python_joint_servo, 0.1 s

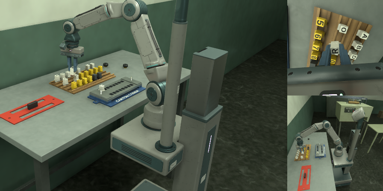R joints 13 27 26 93 -13 63 84, 581 52 99, 1 0 -100, 93 37 1, 19. Torso joints 430. Base. Camera -621 1141 723, 51 -75 -43, -81 -59 7
arm.servo_j([0.232, 0.464, 0.450, 1.617, -0.219, 1.101, 1.464])
arm.gripper.move(0.019)
torso.move(0.430)
base.move(0.000, 0.000, 0.000)

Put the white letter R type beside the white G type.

arm.servo_j([0.359, 0.390, 0.577, 1.722, -0.230, 1.090, 0.955])
arm.gripper.move(0.009)
